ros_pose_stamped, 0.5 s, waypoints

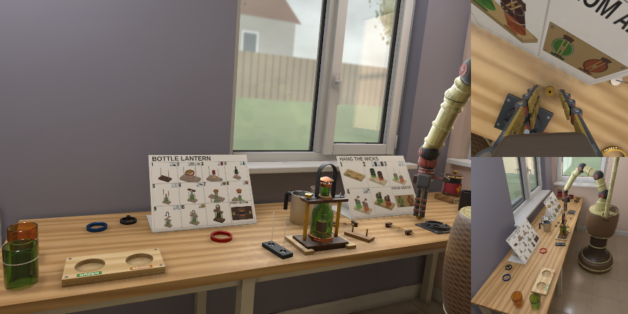R 561 -225 40, 0 0 -100, 52 -85 0, 43. Base. Camera -541 1095 486, 93 -33 -16, -33 -94 6
pose: {position: {x: 0.5609, y: -0.2255, z: 0.0403}, orientation: {x: 0.962, y: 0.271, z: 0.000, w: 0.002}}
gripper: {position: 0.0435}
base: {forward: 0.0000, left: 0.0000, turn_left: 0.000}

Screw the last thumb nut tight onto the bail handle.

pose: {position: {x: 0.5605, y: -0.2256, z: 0.0243}, orientation: {x: 0.962, y: 0.271, z: 0.003, w: 0.002}}
base: {forward: 0.0000, left: 0.0001, turn_left: 0.000}
